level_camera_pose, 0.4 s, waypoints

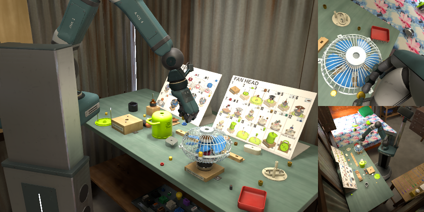R 97 401 975, -10 87 48, 54 45 -71, 9, tips 18 16 125, 20 40 116, 5 40 64. Base. Camera 615, 0 33 94, 100 0 0
R524600494490587548554545429009t500500500i500500500m500500500 B500500500

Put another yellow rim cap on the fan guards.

R521615483499586550543546422006t500503500
